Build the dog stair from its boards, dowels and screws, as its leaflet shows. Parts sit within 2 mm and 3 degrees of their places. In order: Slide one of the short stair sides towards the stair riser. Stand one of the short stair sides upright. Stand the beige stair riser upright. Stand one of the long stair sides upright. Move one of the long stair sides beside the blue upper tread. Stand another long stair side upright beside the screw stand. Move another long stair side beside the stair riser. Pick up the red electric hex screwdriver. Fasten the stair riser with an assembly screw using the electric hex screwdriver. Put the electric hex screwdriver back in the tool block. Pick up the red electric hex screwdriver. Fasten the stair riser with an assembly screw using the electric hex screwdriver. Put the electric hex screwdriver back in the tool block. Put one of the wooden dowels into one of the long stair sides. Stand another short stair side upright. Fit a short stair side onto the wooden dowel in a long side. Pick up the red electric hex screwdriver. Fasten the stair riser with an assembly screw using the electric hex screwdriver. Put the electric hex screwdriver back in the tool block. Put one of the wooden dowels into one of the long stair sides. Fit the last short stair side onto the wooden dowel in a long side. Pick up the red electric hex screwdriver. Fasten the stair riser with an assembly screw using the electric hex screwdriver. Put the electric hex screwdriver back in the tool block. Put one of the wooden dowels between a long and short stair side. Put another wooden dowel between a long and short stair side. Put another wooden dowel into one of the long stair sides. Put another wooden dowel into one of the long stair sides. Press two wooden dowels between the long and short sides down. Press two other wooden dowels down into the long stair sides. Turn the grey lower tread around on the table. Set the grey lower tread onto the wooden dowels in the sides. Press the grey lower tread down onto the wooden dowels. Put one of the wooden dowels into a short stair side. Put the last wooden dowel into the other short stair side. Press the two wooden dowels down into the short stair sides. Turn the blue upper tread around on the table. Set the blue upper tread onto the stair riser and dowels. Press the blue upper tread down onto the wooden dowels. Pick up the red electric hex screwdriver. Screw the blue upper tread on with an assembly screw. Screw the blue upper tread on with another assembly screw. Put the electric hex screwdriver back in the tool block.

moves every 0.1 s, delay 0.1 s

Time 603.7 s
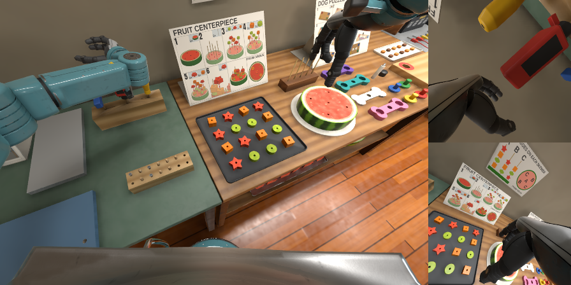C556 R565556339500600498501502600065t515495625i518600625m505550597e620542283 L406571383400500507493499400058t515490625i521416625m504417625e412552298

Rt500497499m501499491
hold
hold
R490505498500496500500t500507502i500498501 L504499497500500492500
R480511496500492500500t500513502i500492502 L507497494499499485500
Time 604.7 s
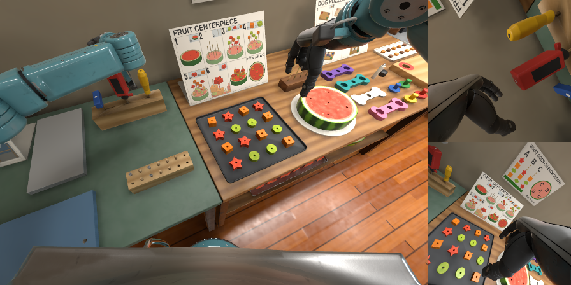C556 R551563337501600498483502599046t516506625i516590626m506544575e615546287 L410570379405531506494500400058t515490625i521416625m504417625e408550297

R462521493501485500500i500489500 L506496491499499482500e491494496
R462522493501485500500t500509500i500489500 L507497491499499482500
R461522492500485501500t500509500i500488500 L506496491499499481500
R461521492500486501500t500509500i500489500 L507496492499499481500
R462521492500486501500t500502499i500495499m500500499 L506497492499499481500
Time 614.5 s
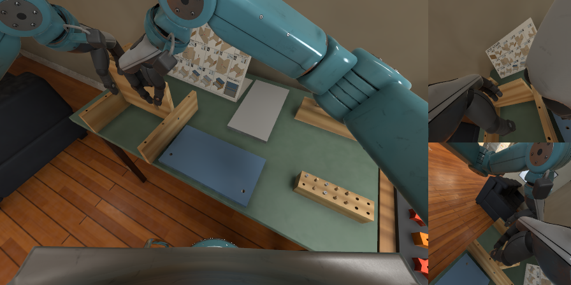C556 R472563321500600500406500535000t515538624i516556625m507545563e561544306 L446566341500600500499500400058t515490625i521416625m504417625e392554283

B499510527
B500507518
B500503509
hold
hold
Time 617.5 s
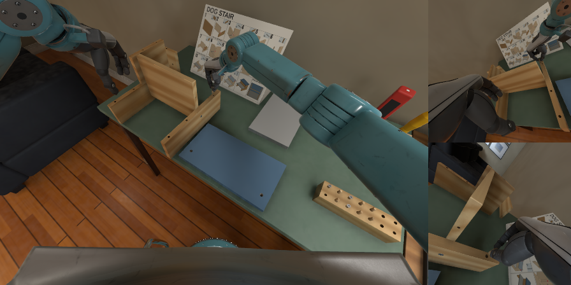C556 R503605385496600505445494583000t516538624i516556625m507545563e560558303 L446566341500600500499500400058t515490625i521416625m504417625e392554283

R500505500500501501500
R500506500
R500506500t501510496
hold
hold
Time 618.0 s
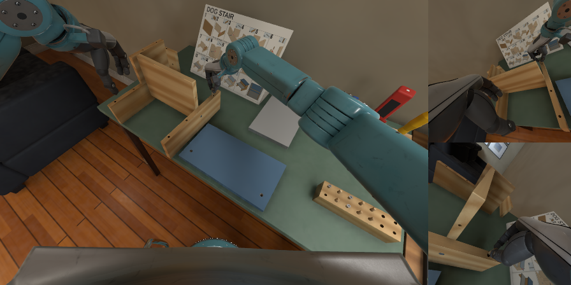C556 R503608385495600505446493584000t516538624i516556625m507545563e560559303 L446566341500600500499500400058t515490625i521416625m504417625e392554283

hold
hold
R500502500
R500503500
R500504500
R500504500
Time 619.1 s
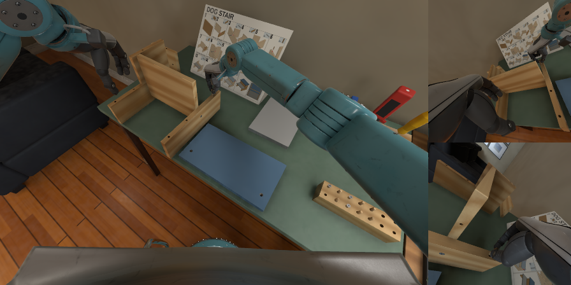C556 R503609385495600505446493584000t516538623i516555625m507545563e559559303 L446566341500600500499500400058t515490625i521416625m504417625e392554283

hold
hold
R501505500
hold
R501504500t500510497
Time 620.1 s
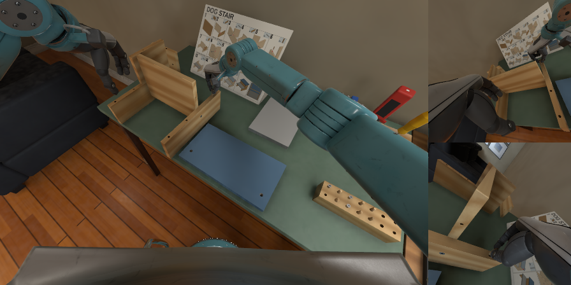C556 R503609385495600506446493584000t515538624i516555625m507545563e559559303 L446566341500600500499500400058t515490625i521416625m504417625e392554283

R501501501
R501500501
R501502501
Rt501509497i501491496
R500503500t501507498i501492497
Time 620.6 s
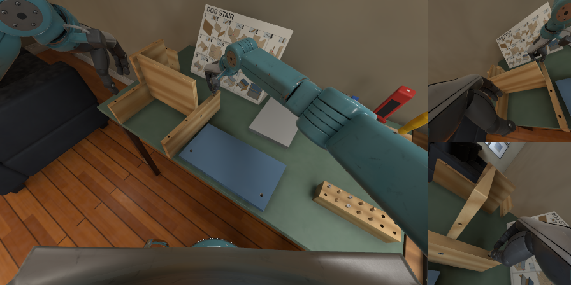C556 R503609385495600506446493584000t515538624i516555625m507545563e559559303 L446566341500600500499500400058t515490625i521416625m504417625e392554283

Rt501509498i501491497
R500504500t501510497i502489496
hold
R502503499t501511496
R502502499
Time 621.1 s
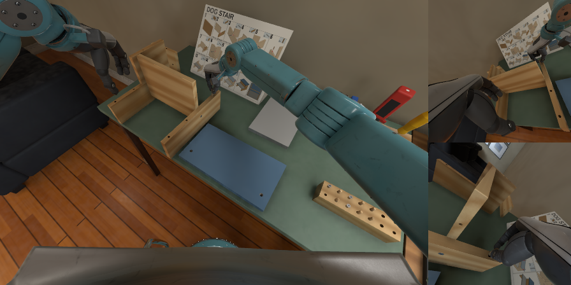C556 R503609386495600506445493584000t515538624i516555625m507545563e558559303 L446566341500600500499500400058t515490625i521416625m504417625e392554284

R502502499
R501501499
R501500498
R500501499
R498499499t501507498i501493497
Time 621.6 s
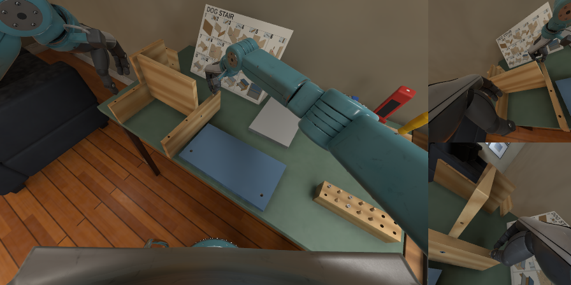C556 R504609385496600505446493584000t515538624i516555625m507545563e560560303 L446566341500600500499500400058t515490625i521416625m504417625e392554283

R499498500t501503499i500496499
R501500501m500500501
R501503501
R500504500m500500502
R500505500t501505499i501495498
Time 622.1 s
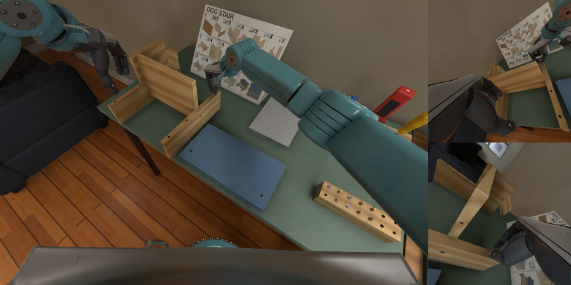C556 R503609385495600506446493584000t515537624i516556625m507545564e560560303 L446566341500600500499500400058t515490625i521416625m504417625e392554283

R500503500t501504499
R499501499t500503499
R499502499t500504499i500497499m500500499
R500500500t499501501i499500502m500499509
Ri500500502
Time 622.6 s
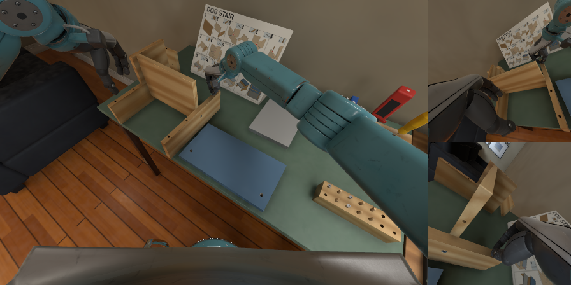C556 R503611385495600505446493584000t516541623i517553624m507545565e559560303 L446566341500600500499500400058t515490625i521416625m504417625e392554283

Rt499502501i500497500
Rt500501500
Rt500506498i501492497m500500499
Rt500505498i501493498m500500497
Rt500502499i500497499
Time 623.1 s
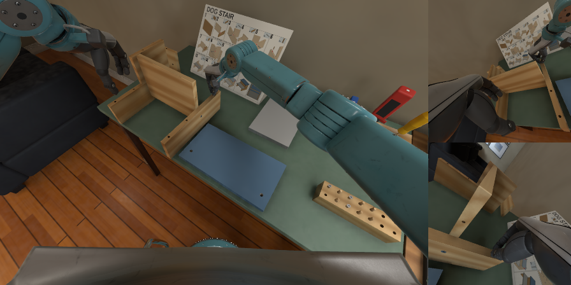C556 R503610385495600505446493584000t515540624i517551625m507544572e559560303 L446566341500600500499500400058t515490625i521416625m504417625e392554283

Rt500495500i499506500m499500500
Rt500489500i498515501m500500503
Rt500490500i498514500m500500503
hold
Ri500503499
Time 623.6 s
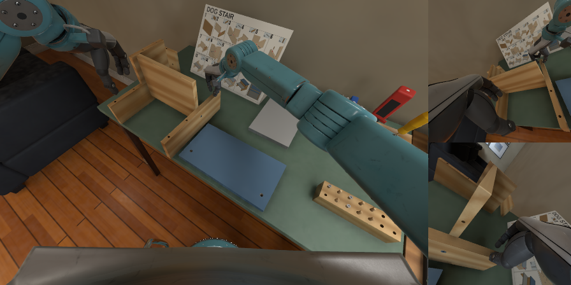C556 R503610385495600505446493584008t515530624i515563626m506544574e559560303 L446566341500600500499500400058t515490625i521416625m504417625e392554283

hold
hold
hold
hold
hold
R500492500
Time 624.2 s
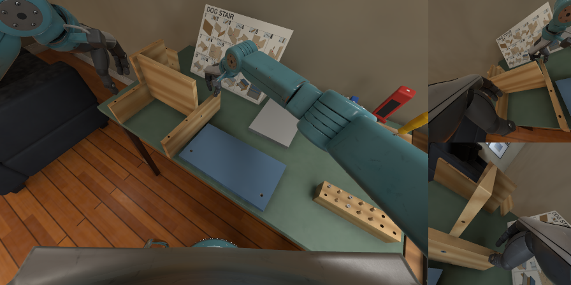C556 R503610385495600505446493584010t515529624i515565625m506544574e559560303 L446566341500600500499500400058t515490625i521416625m504417625e392554283

R500483500
R500475501
R500472500
R500473500
R501478500
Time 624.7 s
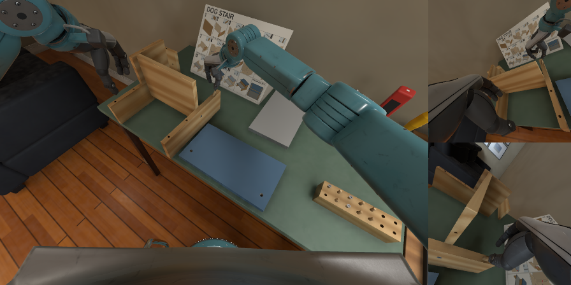C556 R503600385495600506446493584010t515529624i515565625m506544574e561557304 L446566341500600500499500400058t515490625i521416625m504417625e392554283

R500488500
R500495500
hold
hold
hold
B500502498
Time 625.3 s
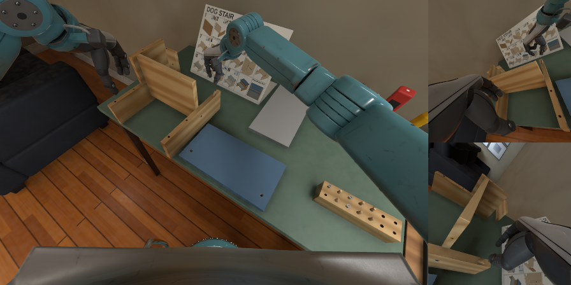C556 R503595385495600505446493584010t515529624i515565625m506544574e562554305 L446566341500600500499500400058t515490625i521416625m504417625e392554283

B501507494
B502514487
B503522480
B503530474
B504536468
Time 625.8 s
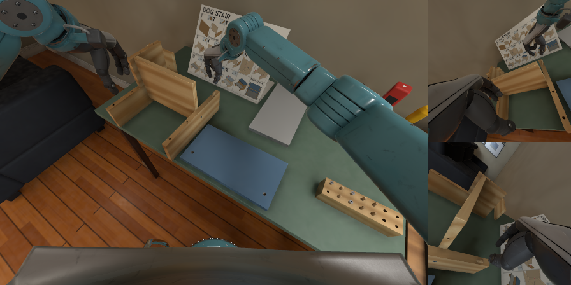C556 R503595385495600505446493584010t515529624i515565625m506544574e562554305 L446566341499600500499500400058t515490625i521416625m504417625e392554283

B506542461
B507548456
B508554451
B508558447
B509562444
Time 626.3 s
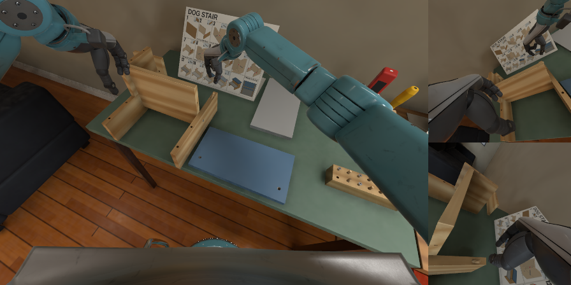C556 R503595385495600505446493584010t515529624i515565625m506544574e563554305 L446566341500600500499500400058t515490625i521416625m504417625e394554281

B510565441
B511568438
B511569436
B511570436
B511570436
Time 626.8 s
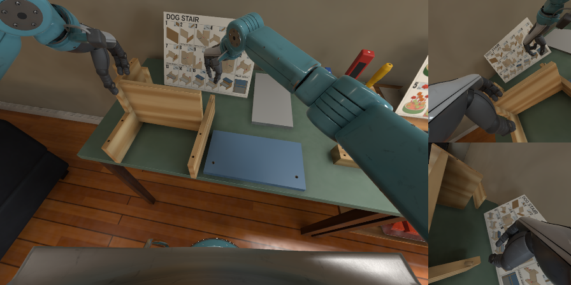C556 R503595385495600505446493584010t515529624i515565625m506544574e564554306 L446566341500600500499500400058t515490625i521416625m504417625e395554280

B511570437
B511568438
B511565440
B510562443
B509558447
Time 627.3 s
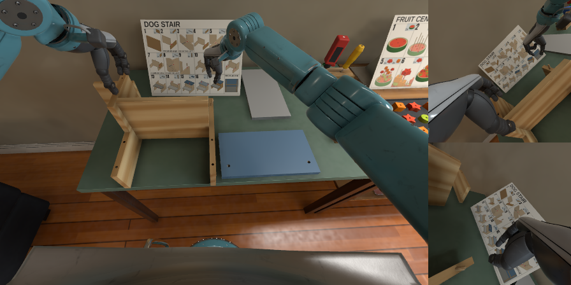C556 R503595385495600505446493584010t515529624i515565625m506544574e564554305 L446566341500600500499500400058t515490625i521416625m504417625e394554281

B507554451
B506549456
B506543461
B505536467
B504529473
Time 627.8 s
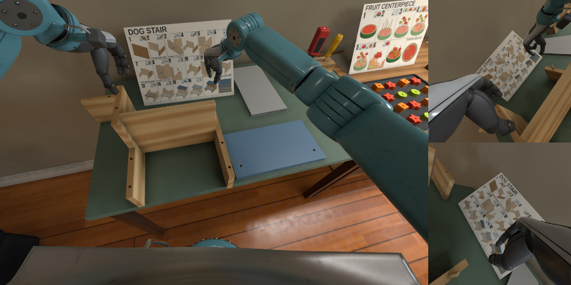C556 R503595385495600505446493584010t515529624i515565625m506544574e562554304 L446566341500600500499500400058t515490625i521416625m504417625e392554283

B503522480
B502515486
B500508493
hold
hold
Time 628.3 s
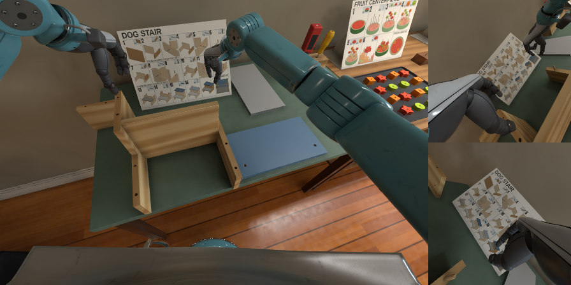C556 R503595385496600505446493584010t515529624i515565625m506544574e562554305 L446566341500600500499500400058t515490625i521416625m504417625e392554283

hold
hold
hold
hold
R502499499 L499501501
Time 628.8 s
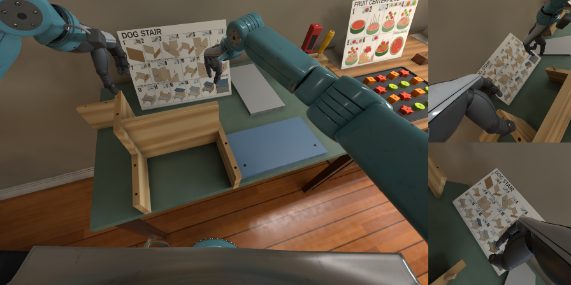C556 R503595385495600505446493584010t515529624i515565625m506544574e562554305 L446566341500600500499500400058t515490625i521416625m504417625e392554283

R509496493500503500500 L491506504500499500500
R519491486499505500500 L482513508500497500500
R529487480499507500500 L475518511500495500500
R534484476499509499500 L471522513500495500500
R537483474498510499500 L467524515500495500500
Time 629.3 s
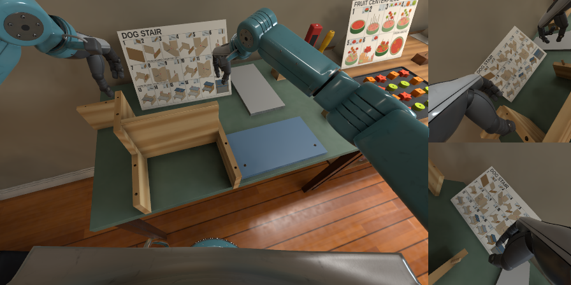C556 R512591378496600505452493588011t515529624i515565625m506544574e573557304 L438571345500600500503500400058t515490625i521416625m504417625e389555280

R538482473498510500500 L465525516500495500500
R540482472498511500500 L464526516501494500500
R540481471498511499500 L464526516501494500500
R540481471498511499500e536493486 L464526516500494500500
R539482472497510499500 L464526517500494500500
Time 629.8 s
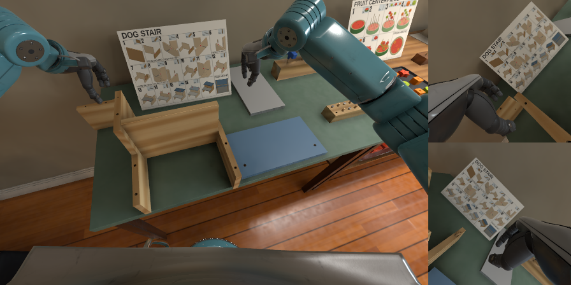C556 R532581364498600504470495595011t515529624i515565625m506544574e594559298 L420585353500600500513500401058t515490625i521416625m504417625e384558271

R540481472497510499500 L464526517501494500500
R540482472498511499500 L465526516501494501500
R539482472498511500500 L466525515501494501500
R538482473498510500500 L467524515500494500500
R535483476498509499500 L470521514500495500500
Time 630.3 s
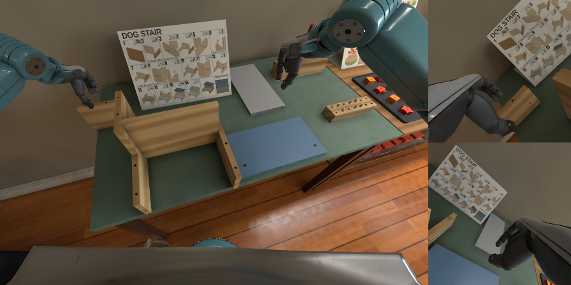C556 R553572350499600502488498599011t515529624i515565625m506544574e611555289 L402598361500600500524500403058t515490625i521416625m504417625e384560269

R530486479498508499500 L474519512501496500500
R524488483498507500500 L479516510501496500500
R519491486498505500500 L483512507
R511495492499503499500 L491507505500498501500
R505498497
